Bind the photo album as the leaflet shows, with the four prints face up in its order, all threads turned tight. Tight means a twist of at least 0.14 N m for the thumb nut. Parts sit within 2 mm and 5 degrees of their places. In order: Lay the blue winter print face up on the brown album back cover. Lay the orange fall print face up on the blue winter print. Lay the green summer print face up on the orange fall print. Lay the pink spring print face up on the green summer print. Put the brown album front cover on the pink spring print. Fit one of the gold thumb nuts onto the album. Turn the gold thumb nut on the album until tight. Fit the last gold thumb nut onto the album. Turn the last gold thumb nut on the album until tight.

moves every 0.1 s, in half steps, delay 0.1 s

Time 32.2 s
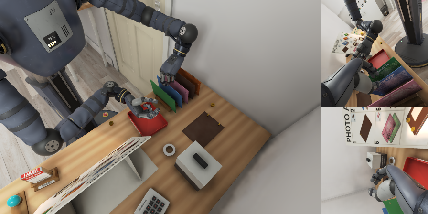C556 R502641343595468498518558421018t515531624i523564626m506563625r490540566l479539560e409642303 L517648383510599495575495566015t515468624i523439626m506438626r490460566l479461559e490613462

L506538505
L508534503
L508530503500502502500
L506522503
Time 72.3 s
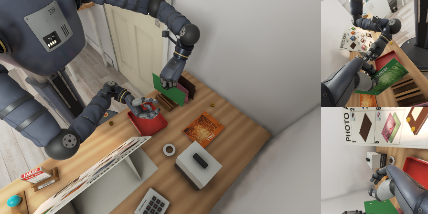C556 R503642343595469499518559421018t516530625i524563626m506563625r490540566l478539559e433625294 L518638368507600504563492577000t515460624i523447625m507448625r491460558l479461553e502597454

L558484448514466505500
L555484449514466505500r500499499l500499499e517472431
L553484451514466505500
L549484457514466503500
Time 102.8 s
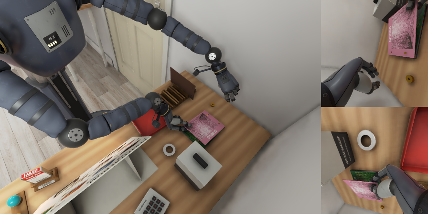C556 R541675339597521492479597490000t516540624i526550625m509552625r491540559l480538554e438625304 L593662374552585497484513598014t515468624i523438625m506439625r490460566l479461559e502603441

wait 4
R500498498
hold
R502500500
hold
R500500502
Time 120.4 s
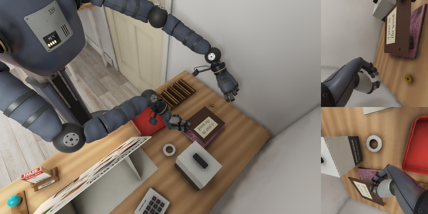C556 R539668336598516492483597482000t514540624i522553625m504552625r490540562l479538554e437624299 L592663374552586498483512598015t515468625i523438626m506438625r490460566l479461560e503601441

R504504502492500503500
R510510503483500504500
R510512505483500504500
R506514503490500503500
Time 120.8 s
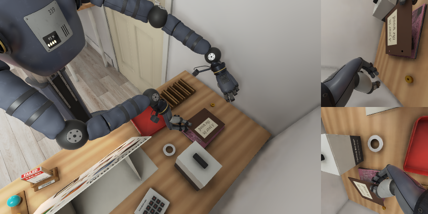C556 R541669336598518491480594474000t514540624i522553625m504552625r490540562l479538554e439623303 L592662374552586498483512598015t515468625i523438626m506438625r490460566l479461560e503601441

R502512500
R500512500
R500508500498500502500
R500502502496500504500
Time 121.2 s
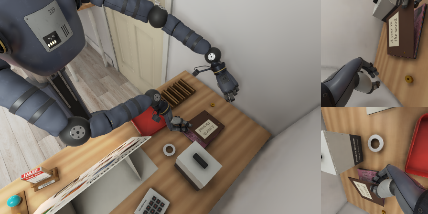C556 R541672336598519490479594471000t514540624i522553625m504552625r490540562l479538554e440623305 L592662374552586498483512598015t515468625i523438626m506438625r490460566l479461560e503601441

hold
R500498500498500502500
hold
R500500500
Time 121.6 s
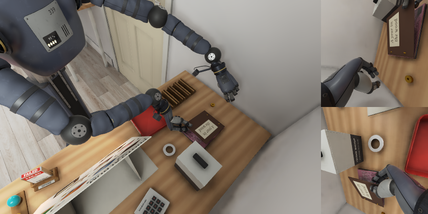C556 R541672337597520490478593470000t515540624i522553625m504552625r490540562l479538554e441623305 L592662374552586498483512598015t515468625i523438626m506438625r490460566l479461560e503601441

hold
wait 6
R502500498
R500500496
R498498498
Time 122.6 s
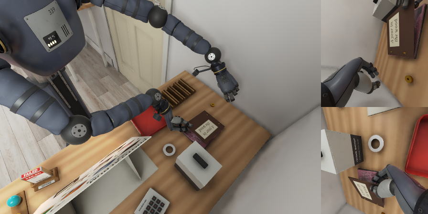C556 R541672336597520490478593470000t515540624i522553625m504551625r490540562l479538554e441622306 L592662374552586498483512598015t515468625i523438626m506438625r490460566l479461560e503601441

hold
R498500500
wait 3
Rt502514495i499493497m501494497
Rt499500500i500499500m500499500
Rt500499500i500501500m500501500
Rt500498500i500503500m499503500
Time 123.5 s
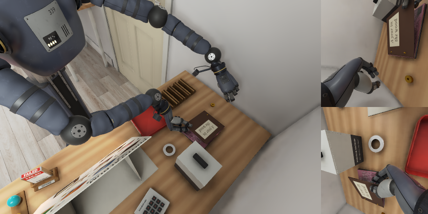C556 R541672336597520490478593470000t514539624i522553625m504552625r490540562l479538554e441622305 L592662374552586498483512598015t515468625i523438626m506438625r490460566l479461560e503601441

Rt500497500i500504500m499504500
Rt500493500i500509500m500509500r500500501l500500501
Ri501507500m501508500r500500502l500500502
Rt501495500m502506500l500501504
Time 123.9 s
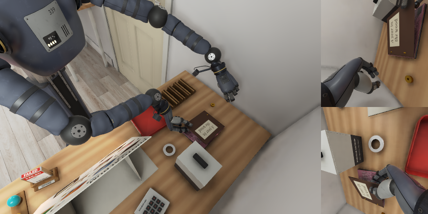C556 R541672336597520490478593470008t514535625i522559626m503557625r490540563l479538555e441622305 L592662374552586498483512598015t515468625i523438626m506438625r490460566l479461560e503601441

Rm502503500r500500502
Ri501500500m502501500r500500502
R502500500504502504500l500500501 L492498501
R504502498509504509500l500500501 L478498502
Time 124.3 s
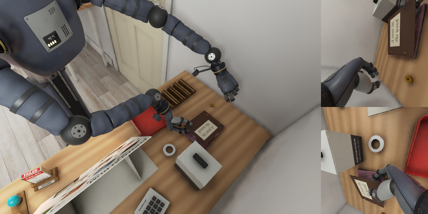C556 R541672336597520490478593470018t515530625i523563626m505563625r490540565l479539558e441622305 L592662374552586498483512598015t515468625i523438626m506439625r490460566l479461560e503601441

R504504496513508515500 L466500503498498502500
R506506497516514520500 L460500502498498504500
R509506495520516522500 L451500503499498506500
R509508495522514524500 L445498503499496506500e497480546
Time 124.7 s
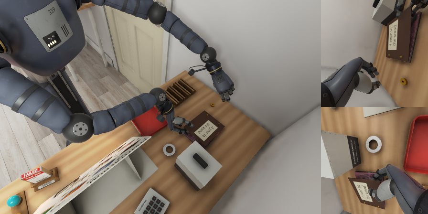C556 R542673335594531486466592480018t515530625i524563626m506563625r490540566l479539559e443621307 L586662374551586498482513598015t515468625i523438626m506438625r490460566l479461560e502600449

R509508495522514524500e529474515 L441498502500496504500
R509508493520516524500e533464515 L441498502500496504500
R509508493520516522500e534460520 L441500502499496506500
R509508495520514524500e532460525 L441500502499496506500
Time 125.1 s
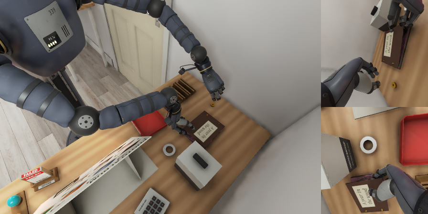C556 R544676334585550482449586499018t515530625i524563626m506563625r490540566l479539559e449615311 L574662375548588499480513597015t515468625i523438626m506438625r490460566l479461560e500597458

R503506488518512520500e525468515 L441500502499496506500
R492506479513508513500m500502501e509480487 L441500502499496506500
R481508470505504507500e496492463 L441498502499496506500
R471510469502502502500e485504450 L439500502499498506500
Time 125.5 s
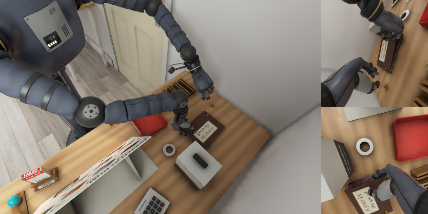C556 R544678332575563482438577514017t515530625i524563626m506561624r490540566l479539559e454609313 L561662376544590500476512596015t515468625i523438626m506439625r490460566l479461560e496600465

R465506472m501505502e477510447 L441500502499498506500
R464496476 L441500502499496506500
R470474483m500501500 L447500503499496506500
R473450489m500499500 L456500502
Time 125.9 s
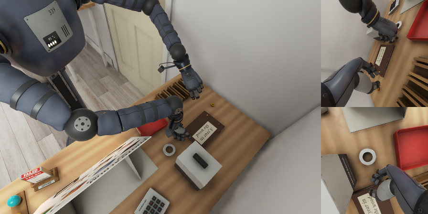C556 R537678326574564482438576516019t515530625i524563626m507564626r490540566l479539559e450610302 L548662376541591500473512596015t515468625i523438626m506439625r490460566l479461560e492602471

R482428494m500499499 L464500502500498502500
R492412495 L470498501500498502500
R500414498 L478500500
R502430500 L484500500500500502500
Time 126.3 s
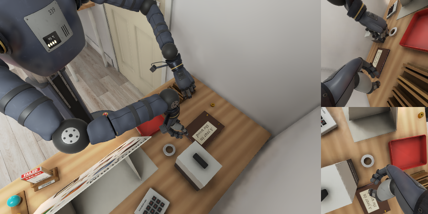C556 R533664324574564482438577515018t515530625i524563626m507563625r490540566l479539559e448606293 L539662376539592500471512595015t515468625i523438626m506439625r490460566l479461560e489603474

R500458502 L490500501
L494500501
R500502500 L496500500
L498500500
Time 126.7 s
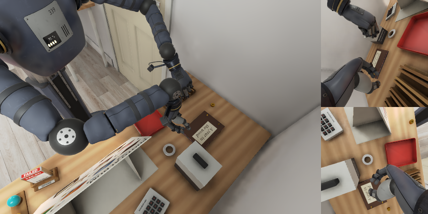C556 R533654324574564482437576515018t515530625i524563626m507564625r490540566l479539559e449602291 L536662377538592500471511595015t515468625i523438626m506439625r490460566l479461560e488604474

R500504500
hold
hold
hold
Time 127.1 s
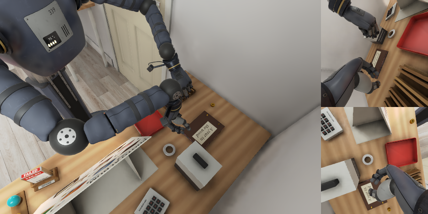C556 R533655324574564482438577515018t515530625i524563626m507564625r490540566l479539559e449602291 L536662377538592500471511595015t515468625i523438626m506439625r490460566l479461560e488604474

Lt500502500i500498500
Lt500511502i500487503m500507494
Lt500526502i498472502m499518476
Lt500537499i495464498m500518460
Lt500534496i495470495m500509463
Lt500521496i494483496m501500475
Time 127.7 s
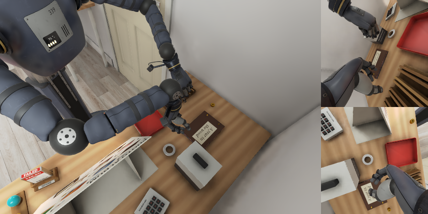C556 R533655324574564482438577515018t515530625i524563626m507564625r490540566l479539559e449602291 L536662377538592500471511595051t515498626i520406627m505458593r490460566l479461560e488604474

Li496493498m501499488
hold
hold
Lm500500499
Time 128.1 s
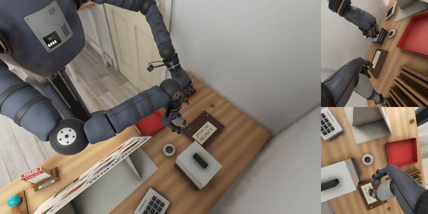C556 R533655324574564482438577515018t515530625i524563626m507564625r490540566l479539559e449602291 L536662377538592500471511595071t515512623i516394624m506457575r490460566l479461560e488604474

L484502494500498502500t500486502i499508502
L461506488499498506500t500484500i499512502
L434508477499496510500t500485497i500511501
L412512471499494510500t500489491i500512495
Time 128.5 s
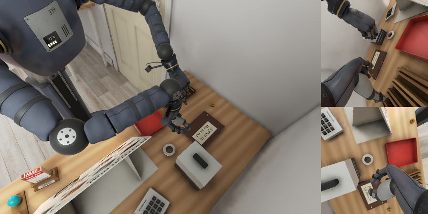C556 R533655324574564482437577515018t515530625i524563626m507564625r490540566l479539559e449602291 L531663375535594501470511595053t515498624i515404626m506457574r490460566l479461560e487606474

L399514466499494512500t501488484i500510490
L397514465499494514500t501490486i501513483
L399514468499494512500t501489491i501511487
L399516468499494512500t500496496i501510492
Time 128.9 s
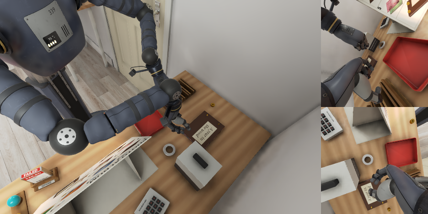C556 R533655324574564482438577515018t515530625i524563626m507564625r490540566l479539559e449602291 L512666368528596501465509593033t516486610i515418615m506457574r490460566l479461560e484613471

L399516466501496514500t500496499i500503498
L399514466501496514500t500497499i500504499e480544462
L399514468499494512500t500498500i500502499m500500499e474546459
L399514468499494512500i500502500m500500499e466550458
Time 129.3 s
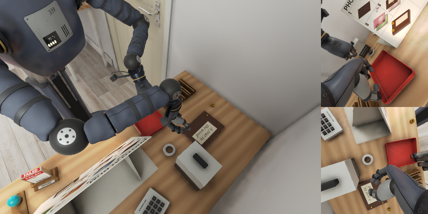C556 R533655324574564482438577515018t515530625i524563626m507564625r490540566l479539559e449602291 L489669361518598501461506592023t516480606i516426608m506457574r490460566l479461560e479624463

L397516467499494512500i500502500e460550454
L397516465499494514500t501496499i501505499m500500498r500500498l500499498e454548453
L399514466499494514500t500499500i500502500m500500501r499500500l501500500e451546453
L399514468499494512500i500498500m500500501r500500501
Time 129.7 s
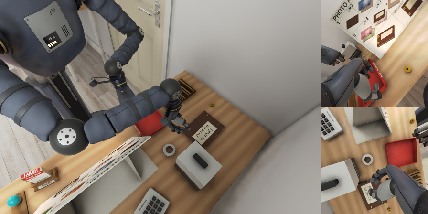C556 R533655324574564482438577515018t515530625i524563626m507564625r490540566l479539559e449603291 L467672354509600501456503590020t516478606i517430607m506456573r490460566l479461559e471634454

L414522473501496510500r500500501l500500501
L440532480501498508500
L467534489
L488526497498500502500
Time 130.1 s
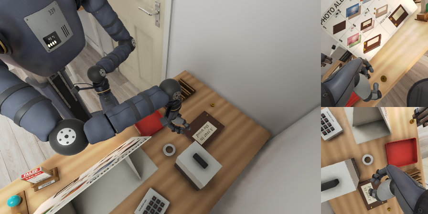C556 R533655324574564482438577515018t515530625i524563626m507564625r490540566l479539559e449603291 L448678347501600501453500588020t516477606i517428607m506457574r490460566l479461559e459643445

L498518502
hold
L500504500
hold
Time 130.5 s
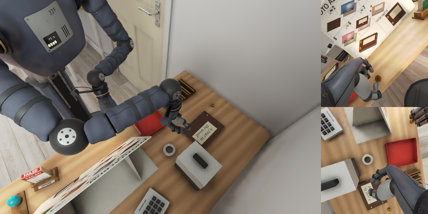C556 R533655324574564482438577515018t515530625i524563626m507564625r490540566l479539559e449603291 L447681347500600500453500588020t516477606i517428607m506457574r490460566l478461559e458643446

hold
L500498500
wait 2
L502510500
L502522498
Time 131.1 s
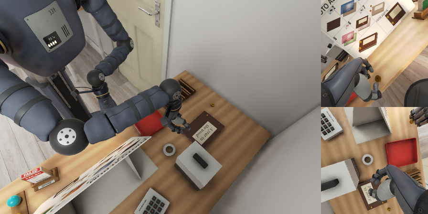C556 R533655324574564482438577515018t515530625i524563626m507564625r490540566l479539559e449603291 L447681347500600500453500588020t516477606i517428607m506457574r490460566l478461559e458643446

L502524500
L500522500
L500518500
L500516500
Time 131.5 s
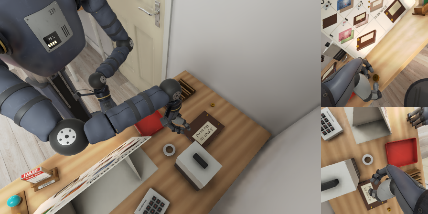C556 R533655324574564482438577515018t515530625i524563626m507564625r490540566l479539559e449603291 L447686347500600500453500588020t516477606i517428607m506457574r490460566l478461559e457643447

L500512500
L500508500
Li500500501
hold
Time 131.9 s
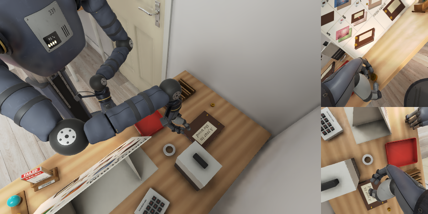C556 R533655324574564482438577515018t515530625i524563626m507564625r490540566l479539559e449603291 L447689347500600500453500588020t516477606i517428607m506457574r490460566l478461559e457643447

Lt501500500
hold
Lt501496500i500504501
hold
Lt500496500i500505500
Lt500497500i500505500
hold
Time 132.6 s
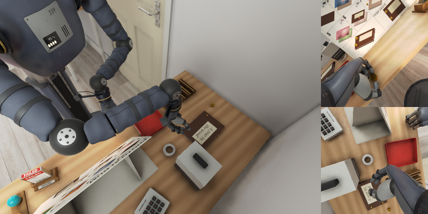C556 R533655324574564482438577515018t515530625i524563626m507564625r490540566l479539559e449603291 L447688347500600500453501588014t517474606i517433607m506457574r490460566l478461559e457643447

Lt500498500i500504501
Lt500498500i500504501
Lt500497500i500504500
Lt500501500i500500501
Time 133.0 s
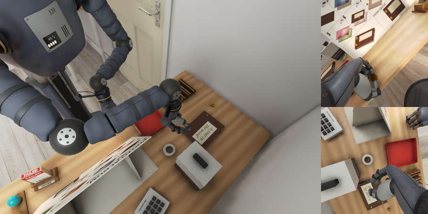C556 R533655324574564482438577515018t515530625i524563626m507564625r490540566l479539559e449603291 L447688347500600500453500588010t517472606i518437607m506457574r490460566l478461559e457643447

Lt500499499i500502499m500500499r500500499l501500499
Lt501498499i501503499m500500497r500500497l501500497
hold
Lt500497499i500504499m500500497r500500497
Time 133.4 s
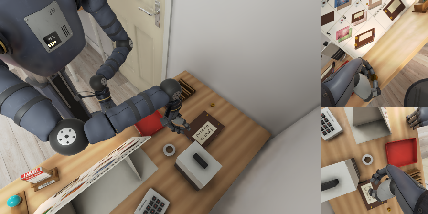C556 R533655324574564482438577515018t515530625i524563626m507564625r490540566l479539559e449603291 L447689347500600500453500588009t518471606i518438607m506456572r490460564l479461558e457643447

Li500504499m500500497r500500497l500500498
Lm500500497l500500498
Lm500500497r500500497l500500498
L500498502m500500497l500499498e506498497
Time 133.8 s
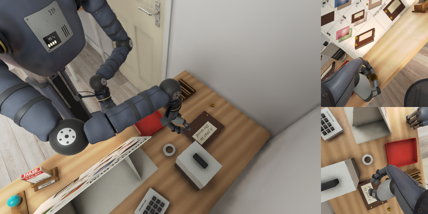C556 R533655324574564482438577515018t515530625i524563626m507564625r490540566l479539559e449603291 L447688347500600500453500588008t518470606i518437607m506456569r490460561l479461555e457643447

L500492500e509496495
L500484500t500498499i501505498m500499498r500499498l500499498
L500476500
L500472500
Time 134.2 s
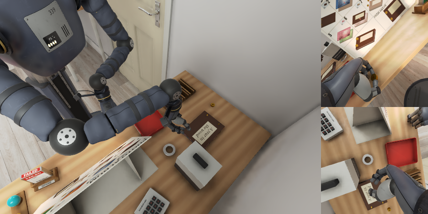C556 R533655324574564482438577515018t515530625i524563626m507564625r490540566l479539559e449602291 L447686347500600500453500588008t518469606i518437608m506456566r490460558l478459553e458643447

L500474500m500500499r499498499
L500478498
L500484500
L500490500
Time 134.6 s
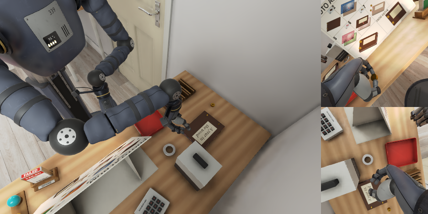C556 R533655324574564482438577515018t515530625i524563626m507564625r490540566l479539559e449602291 L447681347500600500453500588008t518470606i518437608m506456565r490458557l478459552e459642446

L500496500
hold
hold
R501492510502510500500 L515494508500498500500
R502484522502522500500 L530490517
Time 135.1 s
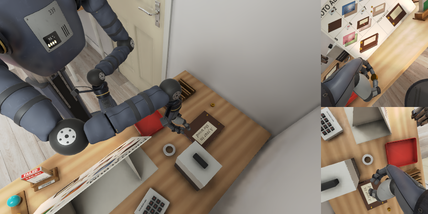C556 R533655324574564482438577515018t515530625i524563626m507564625r490540566l479539559e449602291 L447680347500600500453500588008t518470606i518437608m506456565r490458557l478459552e459642446

R503478530504532498500 L542486524500496500500
R503478532504536498500 L549484529500496500500
R503478532506536499500 L555482532500496500500
R503478530506536497500 L557480530500496500500e535472534
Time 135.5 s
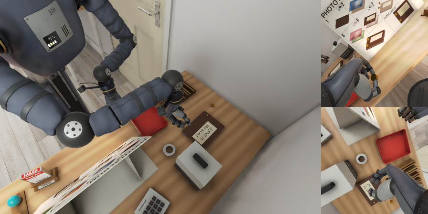C556 R533650330568565466444576533018t515530625i524563626m507564625r490540566l479539559e453602298 L457677353500600500450500587008t518470606i518437608m506456565r490458557l478459552e464638453

R504482524507538495500 L559482530500494500500e535470534
R504486521509536495500 L559484530500494500500
R502488518509536493500 L559486530500494500500
R503490514509536491500 L561486530500496500500
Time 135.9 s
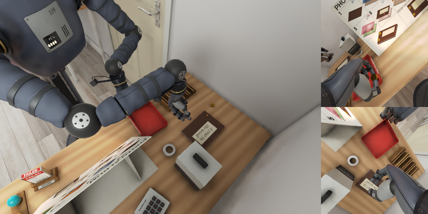C556 R534647334560565454456575549018t515530625i524563626m507564625r490540566l479539559e455601303 L469674359500600500447500585008t518470606i518437608m506456565r490458557l478459552e470633459

R505492513509534491500 L561488528502496500500
R505494511509534491500e504492504 L564490527500494500500
R503498510509534489500e506484497 L564494525500494500500
R505498509511534487500e505484492 L564498525500494500500
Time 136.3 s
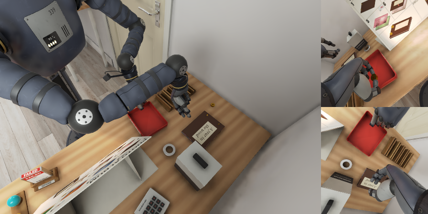C556 R534645337550565442479574565018t515530625i524563626m507564625r490540566l479539559e456600305 L484671366500600500444500583008t518470606i518437608m506456565r490458557l478459552e475625467

R503500506511534489500e503488494 L566500523500494500500
R504500504513534489500 L566500523500494500500
R506502505513532487500 L566500523500494498500
R506504505513532487500 L564504523500494498500
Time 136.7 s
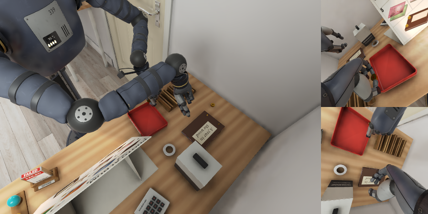C556 R535645338541566437500569572018t515530625i524563626m507564625r490540566l479539559e456599304 L496671370500600500440500580008t518470606i518437608m506456565r490458557l478459552e478620471

R504504504513532487500 L566504521500494500500
R504504504516532485500 L566504519500494500500
R504504504516532485500 L566504519500494500500
R504506504513530487500 L566504521500492500500
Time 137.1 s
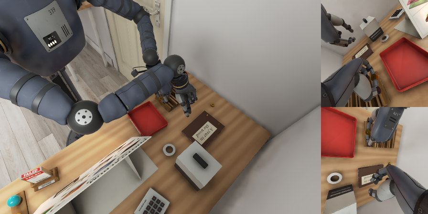C556 R536646339532569435525560576018t515530625i524563626m507564625r490540566l479539559e455602305 L511672375500600500437500578008t518470606i518437608m506456565r490458557l478459552e480616473

R504508504513530487500 L566504521500492500500
R504508504516530485500 L566504521500494498500
R502508504518530484500 L566504521500494498500
R502510504518530484500 L564504521500494500500t499498499
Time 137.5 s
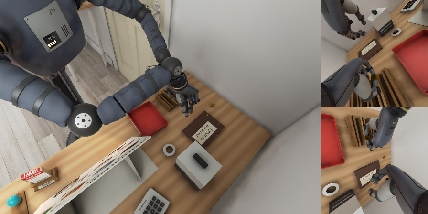C556 R536648341523575438551545573018t515530625i524563626m507564625r490540566l479539559e452607305 L527673380500600501433500574008t518470606i518437608m506456565r490458557l478459552e483613473

R501512506518530486500 L564504519500494500500e517486494
R501512508518528486500 L562504518500494500500
R501512508518528484500 L556504518500494498500
R501512506518528484500 L549504515500496498500
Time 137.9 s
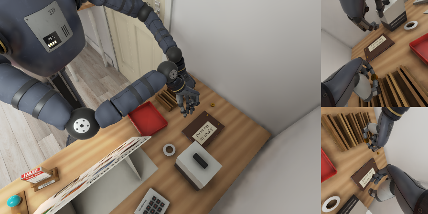C556 R536650342519580443569531566018t515530625i524563626m507564625r490540566l479539559e450612305 L540674384500600500430499571008t517469606i518437608m506456565r490458557l478459552e486611471

R501512506518528484500 L539502512500496500500
R501514506518528484500 L531500509
R499514508518528482500 L521500506
R499514512520526482500 L514500503
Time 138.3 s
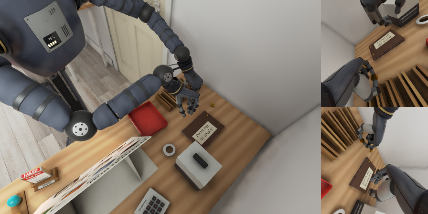C556 R537654344517586451586511550018t515530625i524563626m507564625r490540566l479539559e445619307 L549674387500600501428499569008t517469606i518437608m506456565r490458557l478459552e488610469

R499516512520526482500 L506500503500498498500
R499516512520526482500
R497518514520524482500e477526512 L498500500500500500500
R496520516520524480500
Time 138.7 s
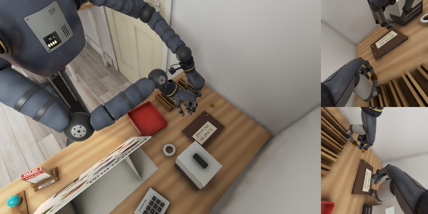C556 R537657346520589460594494535018t515530625i524563626m507564625r490540566l479539559e441624309 L551675387500600501427500568008t517469606i518437608m506456565r490458557l478459552e488610468

R496522516520524478500
R498520518520522478500
R496520518520522480500e476524520
R496522518522522480500e485514509
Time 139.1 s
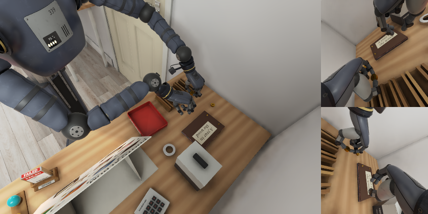C556 R536661350528591470596476516018t515530625i524563626m507564625r490540566l479539559e435630313 L550675387500600501427500569008t517469606i518437608m506456565r490458557l478459552e488610468

R496522518522522478500e492506501
R496522518520524478500e491508507
R496522518522524480500e495508512
R496522520522522480500e501502508
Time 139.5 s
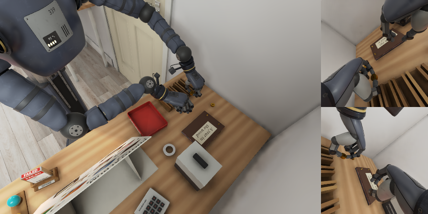C556 R536666355538590479591460494018t515530625i524563626m507564625r490540566l479539559e432633315 L550675387500600501427500569008t517469606i518437608m506456565r490458557l478459552e488610468

R496516516518518482500e506496505
R499512512513514487500e508494505
R499506506507508493500e506496503
hold
